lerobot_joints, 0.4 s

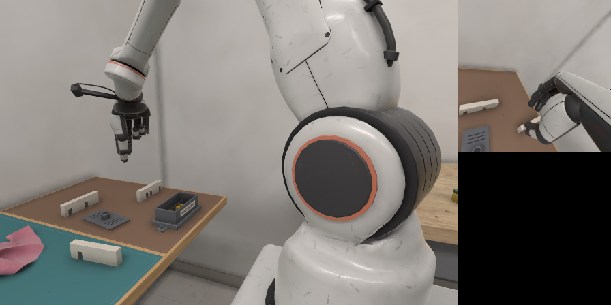R joints 22 21 102 -58 22 63, 695 -297 1004, 14 -8 -99, 70 -70 16, 36, tips 21 38 176, 34 95 178, 9 95 178, -14 57 94, -30 56 85. Torso joints 532. Base. Camera 73 283 1190, 41 -88 -23, -91 -42 0
{"j1.pos": 21.8, "j2.pos": 21.4, "j3.pos": 102.5, "j4.pos": -57.7, "j5.pos": 21.9, "j6.pos": 62.9, "grip.pos": 27, "thumb_x.pos": 21.0, "thumb_y.pos": 37.5, "thumb_z.pos": 176.4, "index_x.pos": 33.6, "index_y.pos": 94.8, "index_z.pos": 177.9, "middle_x.pos": 8.9, "middle_y.pos": 95.4, "middle_z.pos": 178.1, "ring_x.pos": -14.3, "ring_y.pos": 56.9, "ring_z.pos": 93.9, "little_x.pos": -30.4, "little_y.pos": 55.6, "little_z.pos": 84.8, "t1.pos": 531.5, "forward.pos": 0.0, "left.pos": 0.0, "turn_left.pos": 0.0}

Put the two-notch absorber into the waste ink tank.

{"j1.pos": 22.9, "j2.pos": 25.8, "j3.pos": 98.1, "j4.pos": -26.5, "j5.pos": 12.7, "j6.pos": 25.8, "grip.pos": 27, "thumb_x.pos": 20.9, "thumb_y.pos": 37.3, "thumb_z.pos": 176.1, "index_x.pos": 33.6, "index_y.pos": 95.0, "index_z.pos": 177.9, "middle_x.pos": 9.6, "middle_y.pos": 95.4, "middle_z.pos": 177.8, "ring_x.pos": -14.4, "ring_y.pos": 57.6, "ring_z.pos": 93.6, "little_x.pos": -29.5, "little_y.pos": 55.6, "little_z.pos": 84.2, "t1.pos": 531.5, "forward.pos": -0.2, "left.pos": -0.1, "turn_left.pos": 0.0}
